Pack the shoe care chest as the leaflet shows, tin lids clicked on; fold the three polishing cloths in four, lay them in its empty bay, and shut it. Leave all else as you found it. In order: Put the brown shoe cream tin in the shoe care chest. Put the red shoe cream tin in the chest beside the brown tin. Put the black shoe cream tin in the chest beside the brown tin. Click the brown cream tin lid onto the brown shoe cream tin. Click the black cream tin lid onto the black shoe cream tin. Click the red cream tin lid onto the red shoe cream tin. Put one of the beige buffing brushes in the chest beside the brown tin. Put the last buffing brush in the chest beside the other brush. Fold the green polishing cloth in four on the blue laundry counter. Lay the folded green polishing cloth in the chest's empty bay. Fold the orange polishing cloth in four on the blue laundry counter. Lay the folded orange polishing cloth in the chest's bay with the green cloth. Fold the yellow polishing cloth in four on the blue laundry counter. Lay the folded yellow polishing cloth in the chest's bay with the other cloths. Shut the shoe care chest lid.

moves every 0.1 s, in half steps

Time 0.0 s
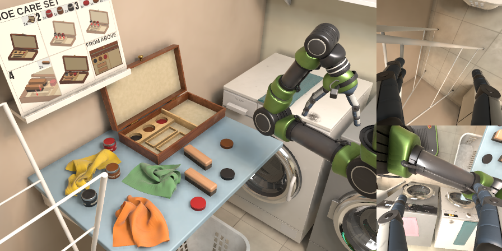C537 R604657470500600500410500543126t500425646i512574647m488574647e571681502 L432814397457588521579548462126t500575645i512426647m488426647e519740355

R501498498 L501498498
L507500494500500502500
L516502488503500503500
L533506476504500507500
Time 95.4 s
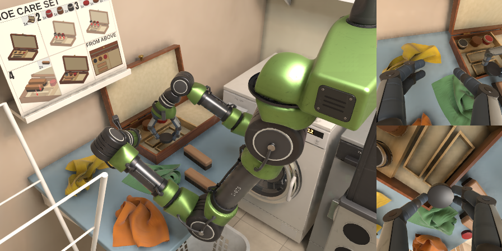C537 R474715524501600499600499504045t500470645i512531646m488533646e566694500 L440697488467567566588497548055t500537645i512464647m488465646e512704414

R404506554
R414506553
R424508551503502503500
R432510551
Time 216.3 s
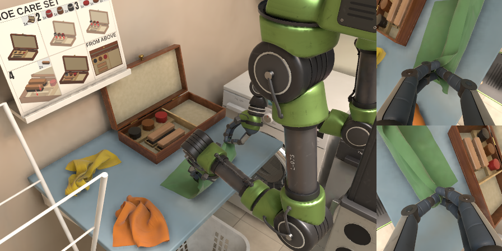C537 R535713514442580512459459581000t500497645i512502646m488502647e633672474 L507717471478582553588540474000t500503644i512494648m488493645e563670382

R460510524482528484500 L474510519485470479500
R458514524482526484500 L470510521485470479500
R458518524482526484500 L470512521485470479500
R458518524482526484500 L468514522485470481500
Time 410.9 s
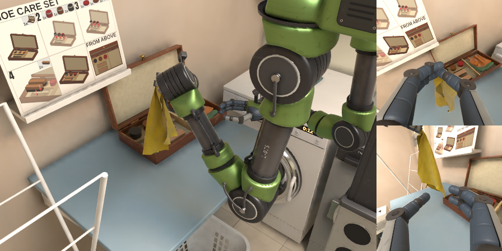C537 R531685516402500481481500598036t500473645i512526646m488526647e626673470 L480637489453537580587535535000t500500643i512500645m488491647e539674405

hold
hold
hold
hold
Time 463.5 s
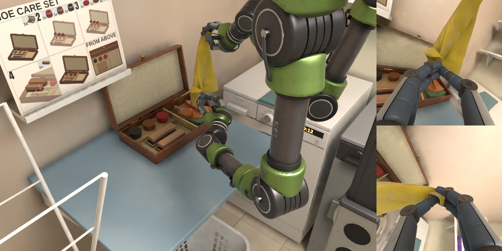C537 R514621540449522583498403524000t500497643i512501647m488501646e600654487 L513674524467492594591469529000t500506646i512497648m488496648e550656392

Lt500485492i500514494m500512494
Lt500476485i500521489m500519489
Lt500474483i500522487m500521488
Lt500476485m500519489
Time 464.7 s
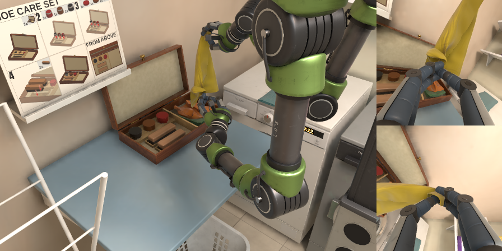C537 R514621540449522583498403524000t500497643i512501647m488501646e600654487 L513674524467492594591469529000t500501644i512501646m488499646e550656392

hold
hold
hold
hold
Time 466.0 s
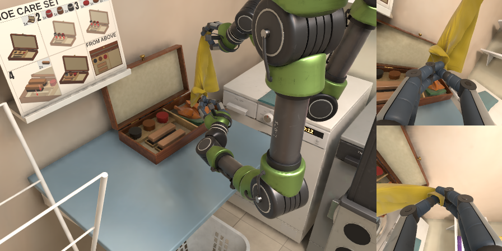C537 R514621540449522583498403524000t500497643i512501647m488501646e600654487 L513677523467492594591469529000t500501644i512501646m488499646e550656392

L501514494
L501514496
L501512496i500519489
L501512496t500505502i500495501m500497501
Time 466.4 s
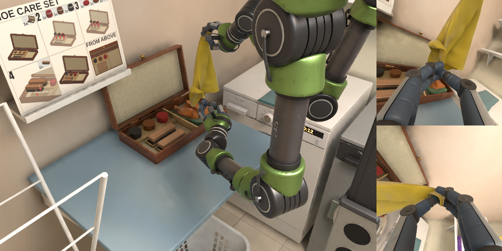C537 R514621540449522583498403524000t500497643i512501647m488501646e600654487 L513680522467492594591469529000t500501644i512501646m488499646e549656393

L503514493
L503512493i500496500
Lt500499500i500501499m500501499
L501502498t500496498i500503498m500504498
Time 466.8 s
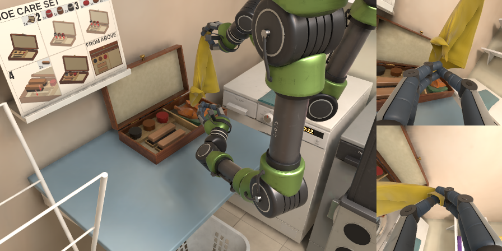C537 R514621540449522583498403524000t500497643i512501647m488501646e600654487 L513682522467492594591469529000t500503645i512497646m488497646e549656393

Lt500497499i500502499m500503499
Lt500501500i500499500m500500499
Lt500502501m500499500
Li500499500
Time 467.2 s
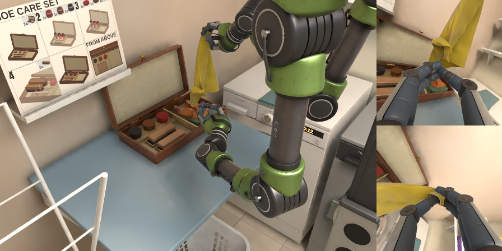C537 R514621540449522583498403524000t500497643i512501647m488501646e600654487 L513682522467492594591469529000t500503644i512497646m488496646e549656393

Lt500501500m500501500
Lm500501500
hold
hold
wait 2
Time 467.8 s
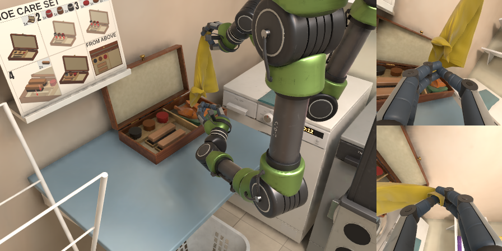C537 R514621540449522583498403524000t500497643i512501647m488501646e600654487 L513682522467492594591469529000t500504644i512497646m488496646e549656393

Lt500501500
hold
hold
hold
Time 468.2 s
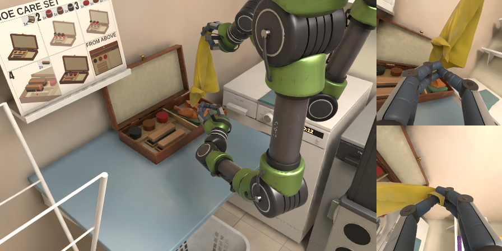C537 R514621540449522583498403524000t500497643i512501647m488501646e600654487 L513682522467492594591469529000t500504644i512497646m488497646e549656393

hold
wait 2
L504496493499500502500t500502500i500498500m500499500
L505492486497498505500t500512501i500488501m500489501
L509486475496496509500t500524502i500476501m500477501
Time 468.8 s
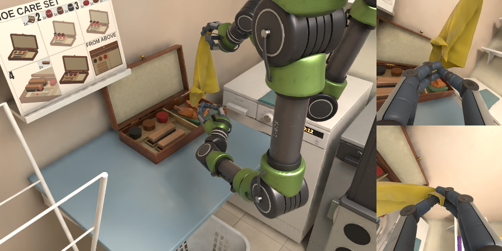C537 R514621540449522583498403524000t500497643i512501647m488501646e600654487 L514681521467492594591470529000t500506644i512495646m488495646e550656392

L511478469493494514500t500528501i500473500m500473500
L513466468492494518500i500480500
L510454475491494521500t500510500
L506440484489492523500t500503500i500496500m500496500
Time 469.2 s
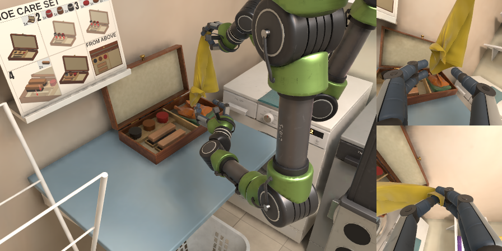C537 R514621540449522583498403524000t500497643i512501647m488501646e600654487 L515677516465493593592480533046t500533645i512469647m488470647e553655385

L503430493487490524500
L499426502489490523500
L497432507491492521500t500499500
L494446516494494516500i500501500
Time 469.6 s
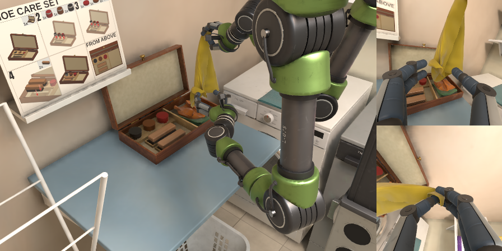C537 R514621540449522583498403524000t500497643i512501647m488501646e600654487 L515665516461495592592495539048t500533645i512468647m488468647e555654380

L490464525494496510500
L486478534
L483488539
L483494539
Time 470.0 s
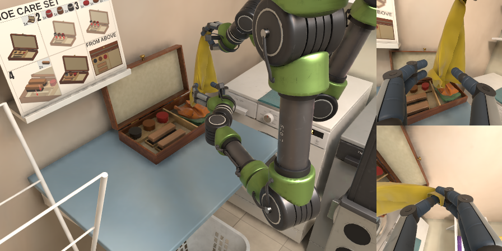C537 R514621540449522583498403524000t500497643i512501647m488501646e600654487 L512661521459495591591500541047t500533645i512469647m488468647e553655384

L485494539
L484494537
L486494536
L489494529
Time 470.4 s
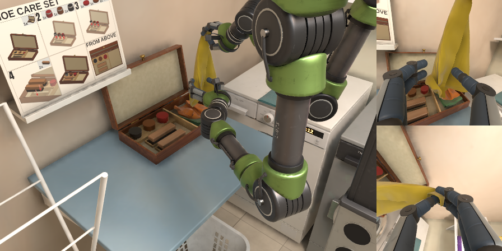C537 R514621540449522583498403524000t500497643i512501647m488501646e600654487 L509660528460495591591500541047t500532645i512469647m488468647e550656391

L492498520500500502500
L496498511
hold
hold
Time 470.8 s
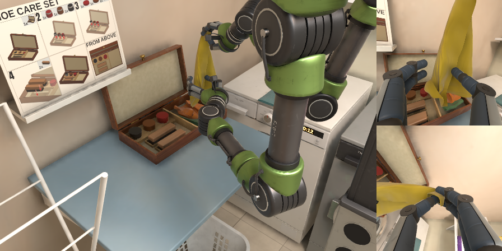C537 R514621540449522583498403525000t500497643i512501647m488501646e600654487 L508660531460495591591500541047t500532645i512469647m488468647e549656394

hold
L499498502t500496500i500505500m500504500
L497498507t500488500i500512500m500512500
L495498512t500488500i500513500m500512500
L496498511t500488500i500513500m500513500
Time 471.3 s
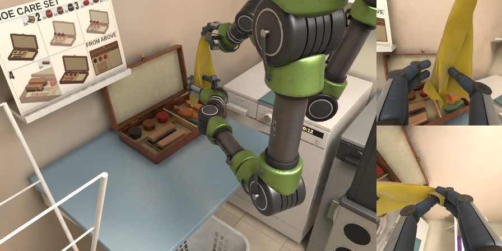C537 R514621540449522583498403524000t500497643i512501647m488501646e600654487 L508660532460495591591500541034t500526646i512475647m488475647e548656395

L498498509t500488500i500511500m500512500
Lt500490496i500508497m500508497
Lt500481492i500516494m500515494
Lt500475487i500521491m500520491
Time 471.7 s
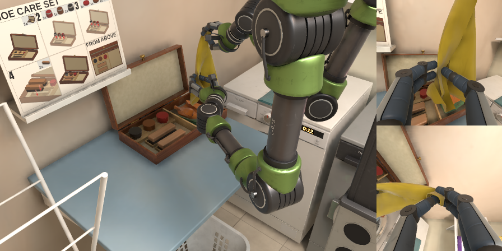C537 R514621540449522583498403524000t500497643i512501647m488501646e600654487 L507659533460495591591500541003t500510642i512490645m488489644e548656396

Lt500480490i500517493
Lt500484491
hold
Lt500485492m500513495
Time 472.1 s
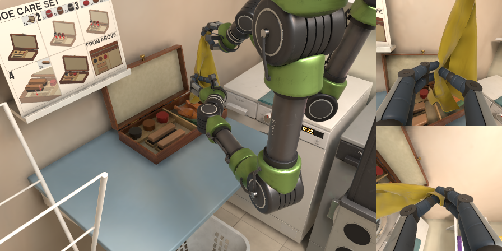C537 R514621540449522583498403524000t500497643i512501647m488501646e600654487 L507659533460495591591500541000t500506641i512493644m488493644e548656396

Li500513494m500512495
Lt500486493
Lt500487493i500512495m500511495
Lt500488494i500511495m500510496
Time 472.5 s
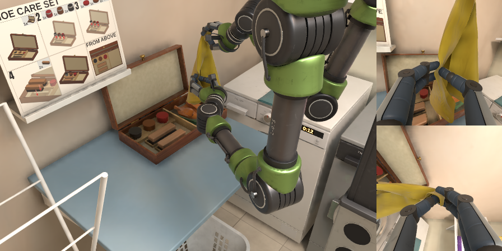C537 R514621540449522583498403524000t500497643i512501647m488501646e600654487 L507659533460495591591500541000t500507642i512493644m488493644e548656396

Lm500509496
Lt500489495i500510496
Li500509496
Lt500490496m500508497
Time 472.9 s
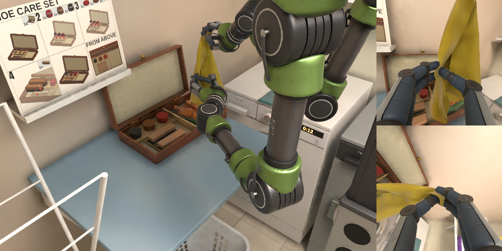C537 R514621540449522583498403524000t500497643i512501647m488501646e600654487 L507659533460495591591500541000t500507642i512493645m488493644e548656396

Lt500491496i500509496m500507497
Li500508497
Lt500493497i500507497m500506498
Lt500494498i500506498m500505498
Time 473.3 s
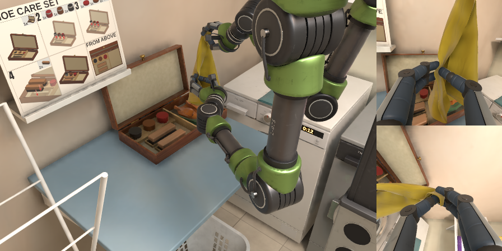C537 R514621540449522583498403524000t500497643i512501647m488501646e600654487 L507659533460495591591500541000t500507642i512493645m488493644e548656396

hold
Lt500495498i500505498m500504498
Lt500496499i500505498m500504499
Lt500498500i500504499m500502500
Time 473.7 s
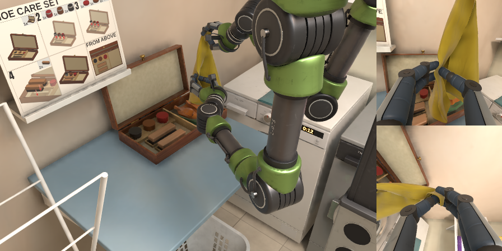C537 R514621540449522583498403524000t500497643i512501647m488501646e600654487 L507659533460495591591500541000t500507643i512492645m488492645e548656396

Lt500499500i500503499
Li500502500m500501500
Lt500500501
Lt500501501i500501500m500499500
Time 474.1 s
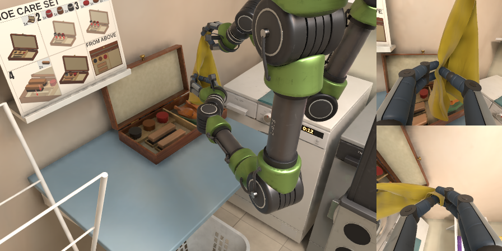C537 R514621540449522583498403524000t500497643i512501647m488501646e600654487 L507659533460495591591500541000t500507644i512492646m488492646e548656396

Lt500501501
hold
Lt500501500
hold
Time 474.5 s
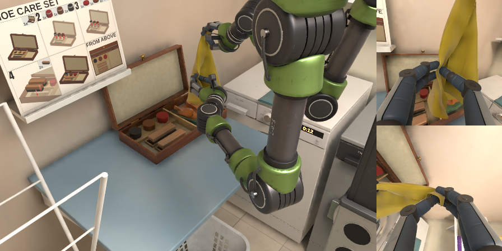C537 R514621540449522583498403524000t500497643i512501647m488501646e600654487 L507659533460495591591500541000t500509645i512493646m488491646e548656396

Li500499500
Lt500501501m500500501
hold
hold
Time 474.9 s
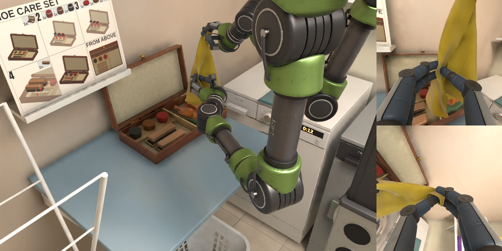C537 R514621540449522583498403524000t500497643i512501647m488501646e600654487 L507659533460495591591500541001t500510645i512492646m488491646e548656396

hold
Li500501500
hold
hold
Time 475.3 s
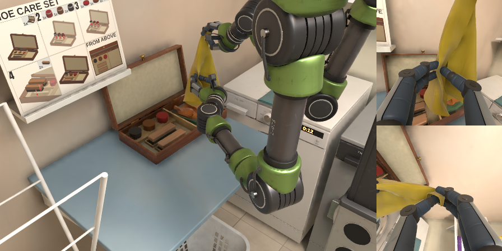C537 R514621540449522583498403524000t500497643i512501647m488501646e600654487 L507659533460495591591500541001t500510645i512492646m488491647e548656396

hold
hold
hold
hold
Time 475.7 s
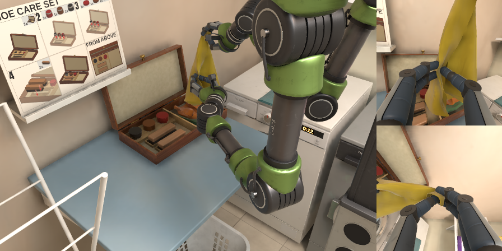C537 R514621540449522583498403524000t500497643i512501647m488501646e600654487 L507659533460495591591500541001t500510645i512493646m488491647e548656396

hold
hold
hold
hold
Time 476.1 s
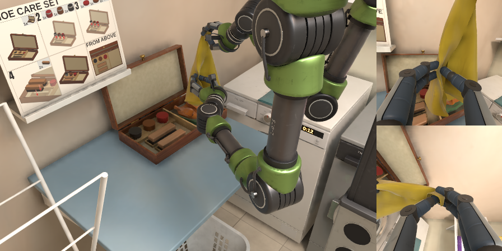C537 R514621540449522583498403524000t500497643i512501647m488501646e600654487 L507659533460495591591500541001t500510645i512493646m488491647e548656396

hold
hold
hold
hold
hold
